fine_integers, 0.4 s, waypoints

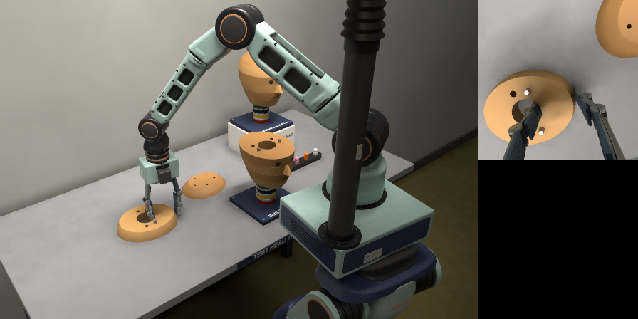R 423 340 26, 0 0 -100, -3 -100 0, 65. Base. Camera -661 691 851, 76 -42 -50, -49 -87 -1
42270,34022,2607,31409,-485,-69,6452,0,0,0

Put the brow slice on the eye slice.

42306,33931,4009,31415,-357,-66,5225,0,7,1
